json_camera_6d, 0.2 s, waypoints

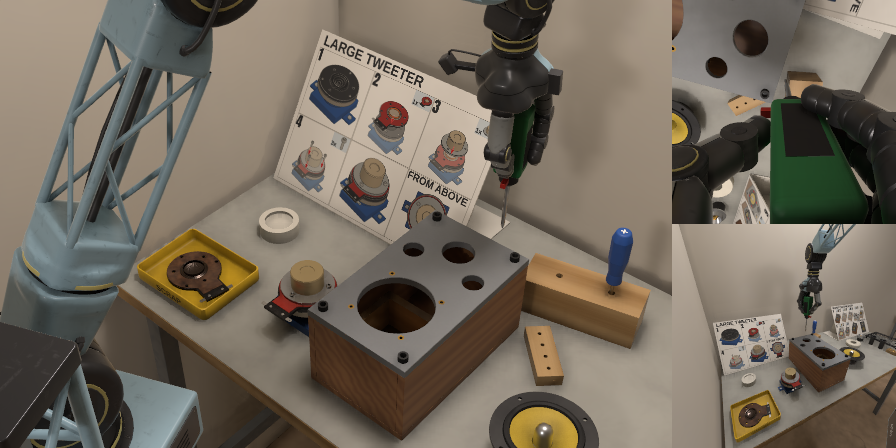R 248 -99 1352, 9 74 67, 45 -63 64, 36, tips 0 -20 176, 30 22 179, 0 39 179, -30 17 177. Camera 1125, -2 -76 -65
{"arm": {"position": [0.248, -0.099, 1.352], "rotation": [-0.889, -0.243, 0.388, 0.449, -0.628, 0.636], "gripper": 0.036, "thumb": [0.000, -0.020, 0.176], "index": [0.030, 0.022, 0.179], "middle": [0.000, 0.039, 0.179], "ring": [-0.030, 0.017, 0.177]}}

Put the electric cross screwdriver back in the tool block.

{"arm": {"position": [0.332, -0.066, 1.384], "rotation": [-0.915, -0.208, 0.346, 0.394, -0.645, 0.655], "gripper": 0.021, "thumb": [0.000, -0.002, 0.169], "index": [0.030, 0.015, 0.177], "middle": [0.000, 0.014, 0.173], "ring": [-0.030, 0.018, 0.177]}}
